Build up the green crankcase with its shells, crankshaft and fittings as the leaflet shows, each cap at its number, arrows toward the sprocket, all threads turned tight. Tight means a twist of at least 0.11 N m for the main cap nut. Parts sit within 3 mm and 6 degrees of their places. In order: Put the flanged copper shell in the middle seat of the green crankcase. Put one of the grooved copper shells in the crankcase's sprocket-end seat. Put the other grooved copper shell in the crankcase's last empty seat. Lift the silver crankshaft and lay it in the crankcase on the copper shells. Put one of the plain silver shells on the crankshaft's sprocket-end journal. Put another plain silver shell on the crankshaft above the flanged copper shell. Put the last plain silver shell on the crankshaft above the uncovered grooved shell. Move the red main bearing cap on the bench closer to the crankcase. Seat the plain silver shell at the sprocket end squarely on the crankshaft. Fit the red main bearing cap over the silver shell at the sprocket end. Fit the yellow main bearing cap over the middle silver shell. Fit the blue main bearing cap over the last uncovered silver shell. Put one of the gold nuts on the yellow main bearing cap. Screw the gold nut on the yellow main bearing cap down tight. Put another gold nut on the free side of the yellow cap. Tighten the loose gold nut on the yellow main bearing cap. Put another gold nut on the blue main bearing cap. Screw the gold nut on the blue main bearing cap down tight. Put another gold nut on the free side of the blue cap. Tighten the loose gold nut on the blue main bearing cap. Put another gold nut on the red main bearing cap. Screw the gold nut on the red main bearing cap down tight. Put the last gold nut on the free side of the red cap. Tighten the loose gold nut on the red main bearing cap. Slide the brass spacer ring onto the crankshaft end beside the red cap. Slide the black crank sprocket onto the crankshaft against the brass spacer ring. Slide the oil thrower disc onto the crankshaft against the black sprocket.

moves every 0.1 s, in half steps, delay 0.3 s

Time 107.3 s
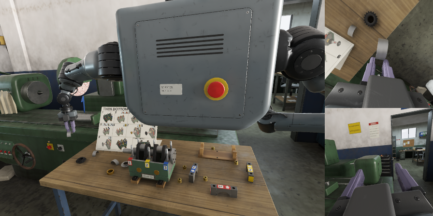C516 R604540477512481597599490486080e647547356 L350597497500600500402500479020e396507442

R500456500e500458500 L500458500e500458500
R500462500e500460500 L500460500e502460500
R500462500e500460500 L500460500e500460500
R500460500e500460500 L500460500e500460500
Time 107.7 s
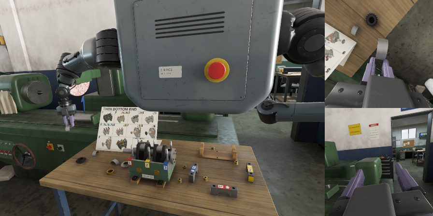C516 R604530477512481597599490486080e647538356 L350588497500600500402500479020e396498442

R500460500e500460500 L500460500e500460500
R500462500e500460500 L500462500e502460502
R500458500e500458500 L500458500e500458500
R500458500e500458500 L500458500e500458500
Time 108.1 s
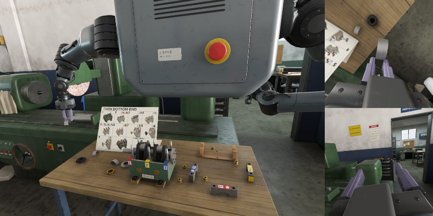C516 R604521477512481597599490486080e647529356 L350578497500600500402500479020e396489442

R500458500e500458500 L500458500e500458500
R500460500e500460500 L500460500e502460502
R500464500e498462500 L500464500e502462502
R500474500e498466500 L500474500e504470503
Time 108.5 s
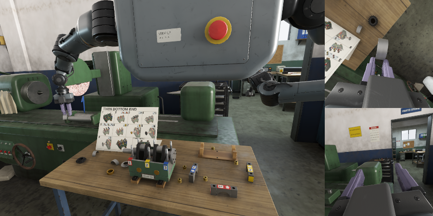C516 R604511477512481597599490486080e647517356 L350568497500600500402500479020e396477442

R500486500e498478500 L500484498e504482503
R500494500 Le500494500
L500498500
hold
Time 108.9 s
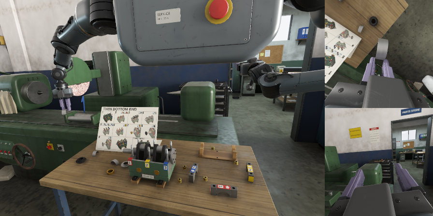C516 R604505477512481597599490486080e647511356 L350563497500600500402500479020e397471443

hold
hold
L521506491500502498500
L544510484500506498500
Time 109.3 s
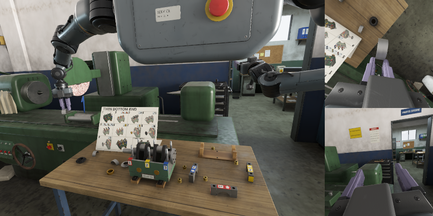C516 R604505477512481597599490486080e647510356 L350562497500600500402500479020e397471443

L564510476500510500500
L582514472500510500500
L593516470500512500500
L597518466500514498500
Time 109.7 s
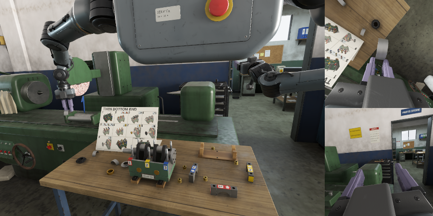C516 R604505477512481597599490486080e647510356 L356564494500600500402500482020e391468436

L597520464500514498500
L598520462500512498500
L599520465500512498500
L599520465498512498500
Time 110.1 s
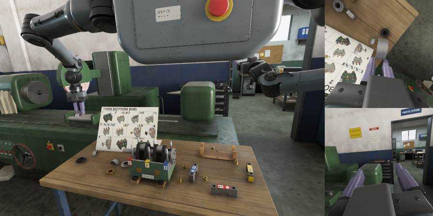C516 R604505477512481597599490486080e647510356 L377568487500600500400500492020e383464422

L597520464498514500500
L597522464500514500500
L597522464500512498500
L597520464500512498500
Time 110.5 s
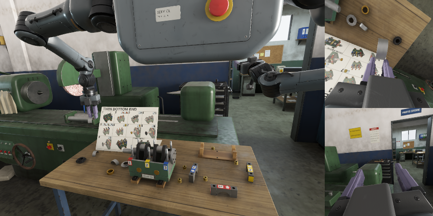C516 R604505477512481597599490486080e647510356 L399572479500600500400500501020e381463418

L597520466500514500500
L597522464498514500500
L597524464498512500500
L595524466500512500500e530524548
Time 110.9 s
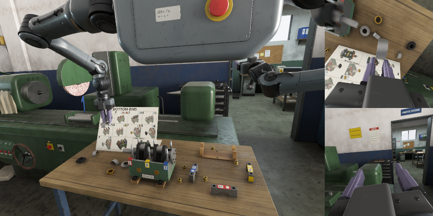C516 R604505477512481597599490486080e647510356 L420577471500600501401500511020e382465421

L595524464500512498500
L595524466500512498500
L585528467500512500500
L570528475500510500500
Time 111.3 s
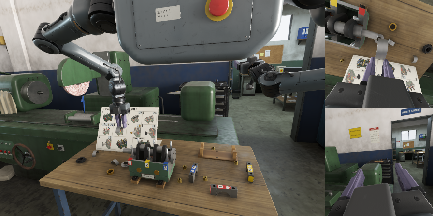C516 R604505477512481597599490486080e647510356 L442582463500600500402500521020e388471430

L543528483
L517528494500502500500
L502518500
hold
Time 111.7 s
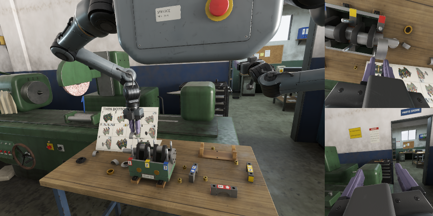C516 R604505477512481597599490486080e647510356 L459589456501600500404501529020e397478440

hold
hold
Le497508494
Le494518485
Le493524479
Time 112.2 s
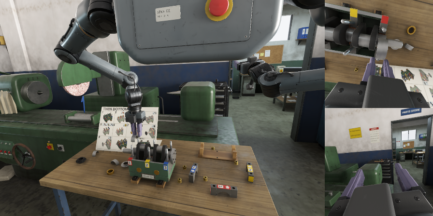C516 R604505477512481597599490486080e647510356 L460592456500600500404500529020e399481442

Le493526477
Le493528477
Le495528477
Le497528477
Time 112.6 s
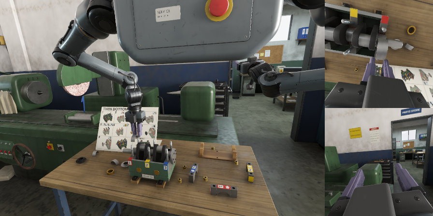C516 R604504477512481597599490486080e647510356 L460592456501600500404501529020e398484439

Le499528478
L500500500e499528476
Le499528476
Le501530476
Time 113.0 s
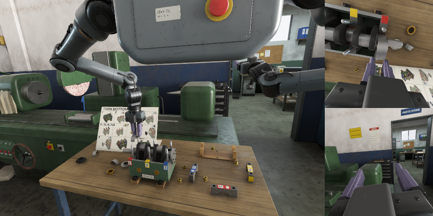C516 R604505477512481597599490486080e647510356 L460592456501600500404501529020e396492432

L500500500e504536472
Le506536471
Le508538471
Le510540469
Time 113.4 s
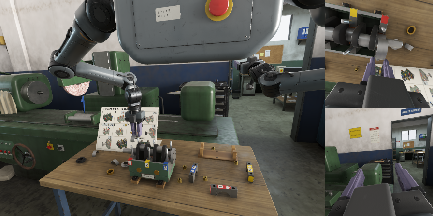C516 R604505477512481597599490486080e647510356 L460592456501600500404501529020e396499426

Le514542468
Le516540470
Le513528479
hold
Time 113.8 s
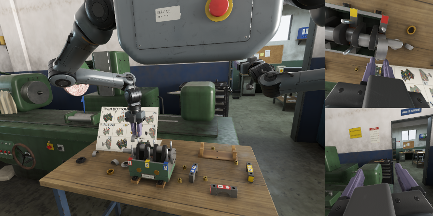C516 R604505477512481597599490486080e647510356 L460592456501600500404501529020e397505421

hold
hold
hold
L504510503500504502500
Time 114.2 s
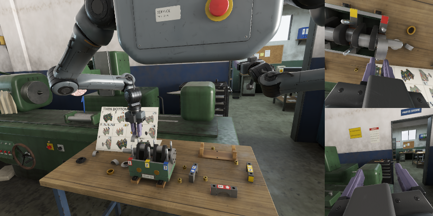C516 R604505477512481597599490486080e647510356 L460592456501600500404501529020e399511417

L508520503e511506509
L508528501e504496513
L502530500e498490512
L498532502e497492508
L498532500500502500500e500500502
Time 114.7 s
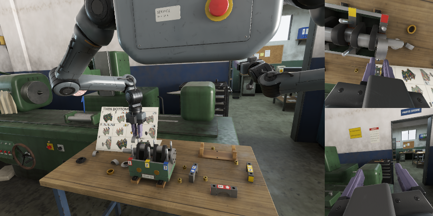C516 R604505477512481597599490486080e647510356 L461595456500600500405500530020e401511418

L500530500
L500526500
L500516498
hold
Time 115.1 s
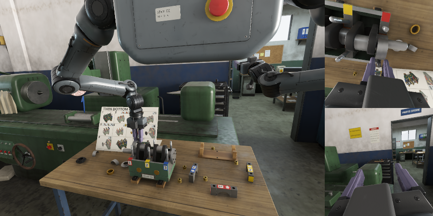C516 R604505477512481597599490486080e647510356 L461601456499600500405500531020e401511419

hold
L500500500500500500512
hold
hold
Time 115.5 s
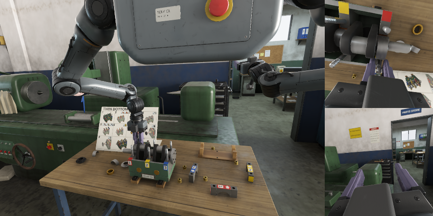C516 R604505477512481597599490486080e647510356 L461605456500600500405500531020e401512419

hold
L508500497
hold
L508496497
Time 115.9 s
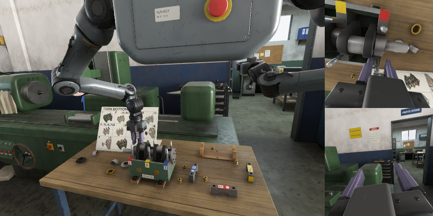C516 R604505477512481597599490486080e647510356 L460605457499600500405499531031e401512419

L508480497
L508460497e490478515
L510452499e487468523
L500458500e487468523
L498476500e492480515
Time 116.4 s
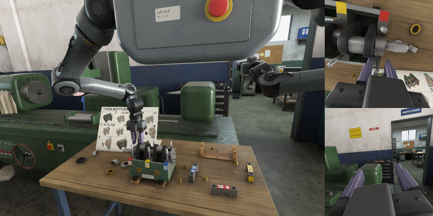C516 R604505477512481597599490486080e647510356 L460603456498600500405498531031e401511419

L500492500
hold
hold
L490490499500498500508e490482503
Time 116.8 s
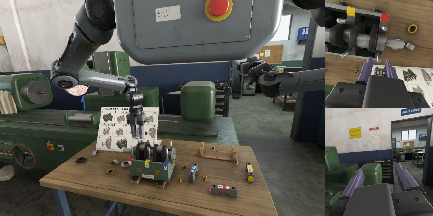C516 R604505477512481597599490486080e647510356 L461595456499600500405499531032e398505423

L476482497500496500500e477462505
L448490493500494500500e463448491
L425502490500490500500
L411512488500488500500
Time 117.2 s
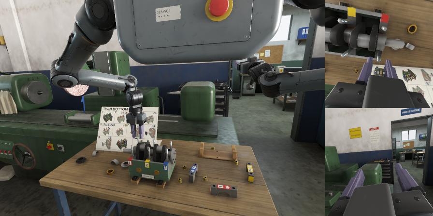C516 R604504477512481597599490486080e647510356 L460594456500600500405500531032e398503424

L407520488500488500500
L407524488500490498500
L409528488500490498500
L409530488500488500500
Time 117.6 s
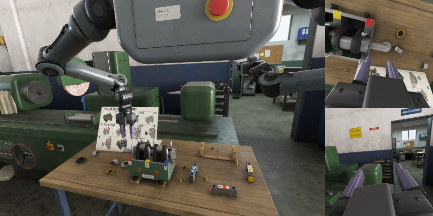C516 R604505477512481597599490486080e647510355 L443594454499600500403499523040e387488419

L411530488500488500500
L411530488502488500500
L411532488502488500500
L411534488500490500500
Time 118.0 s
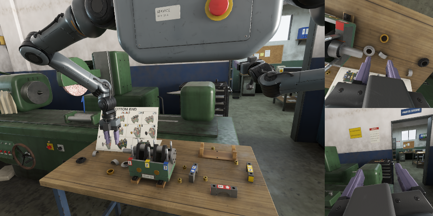C516 R604505477512481597599490486080e647510355 L425600452500600499401500515040e383479416

L411534488500490500500
L415536489500490500500
L421536490500490500500
L442534493500492500500
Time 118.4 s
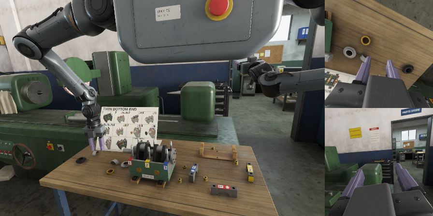C516 R604505477512481597599490486080e647510355 L405608449500600500400500507040e381475414

L463526493500494500500
L484514498
L496504499
hold
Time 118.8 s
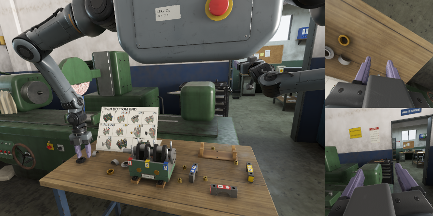C516 R604505477512481597599490486080e647510356 L387616447500600499400500499040e382480412

hold
B500500499
B500500490
B500500474
B500500456
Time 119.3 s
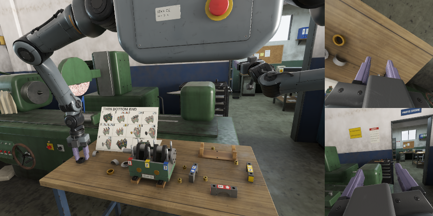C516 R604505477512481597599490486080e647510355 L386617447500600500400500498040e382480412

B500500444
B500500440
B500500444
B500500453
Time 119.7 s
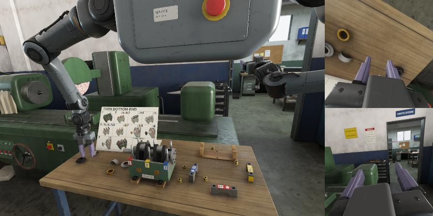C516 R613505470519481596597490479080e646510346 L393617456500600500400500506040e386480422

B500500467
B500500485
L498500500
hold
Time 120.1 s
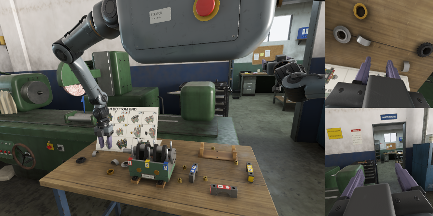C516 R631505451536481591592490461080e641510321 L413617477500600499403500524040e400480446

hold
hold
L477504503500498500500
L453508508500494500500
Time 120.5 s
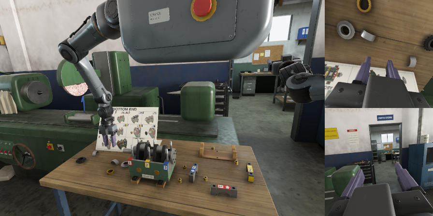C516 R632505449538481591591490460080e641510321 L414617478500600499403500525040e401480447

L426512513500490500500
L407518516502488500500
L401522517502488500500
L403524514500488500500
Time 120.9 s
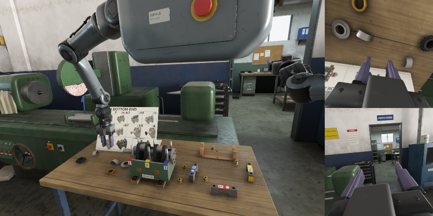C516 R632505449538481591591490460080e641510321 L409618479500600499403500523040e401481446

L428528511500492500500
L457528506500496500500
L481518504
L494504501502498502500
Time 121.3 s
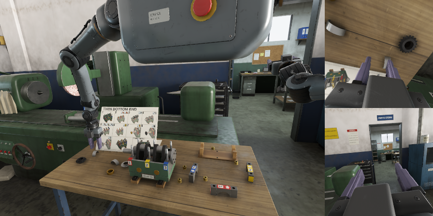C516 R632505449538481591591490460080e641510321 L388623483501600500401501514040e403489444

L498500502
hold
hold
L502512502
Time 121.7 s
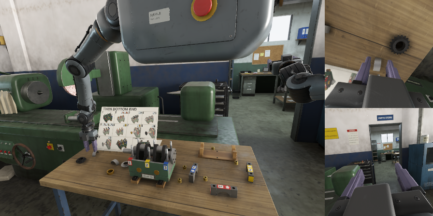C516 R632505449538481591591490460080e641510321 L382627484501600500401501512040e406496444

L501526504
L504534503
L500534500
L498530500
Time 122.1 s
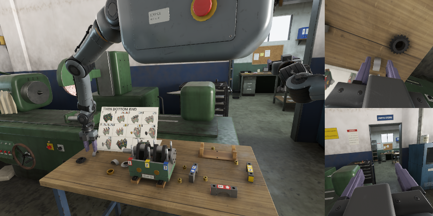C516 R632505449538481591591490460080e641510321 L382629484500600500401500511040e409500444

L500524500
L502514500
L500504502
hold
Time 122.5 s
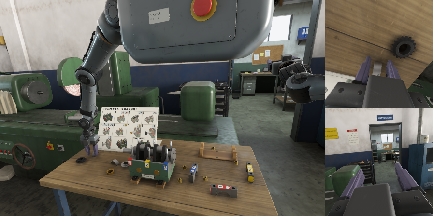C516 R632505449538481591591490460080e641510321 L382635484500600500401500511040e416508445

hold
hold
hold
L500500500500500500460
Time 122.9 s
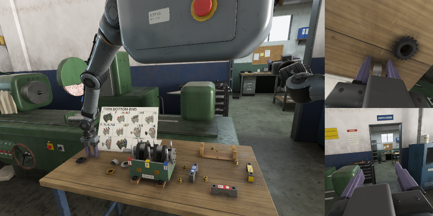C516 R632505449538481591591490460080e641510321 L382637485500600500401500512040e419511446

hold
hold
hold
hold
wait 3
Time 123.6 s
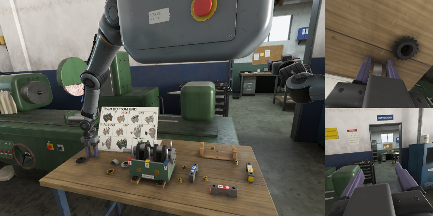C516 R632505449538481591591490460080e641510321 L383637485500600500401500512026e419511446

L498492498
L498474498
L504456497
L521450491
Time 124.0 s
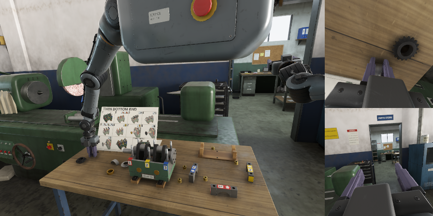C516 R632505449538481591591490460080e641510321 L383637485500600500401500512020e419511446

L545452480498502500500
L567452468498504498500
L578450460500506498500
L583450452
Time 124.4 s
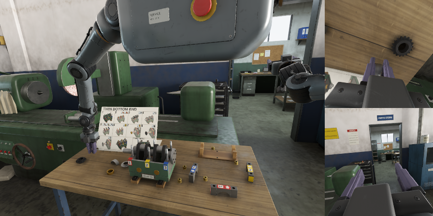C516 R632505449537481591591490460080e641510321 L384629483499600500401499511020e406497443

L585454451498504498500
L585456453498506498500
L585456451
L583458450498504500500
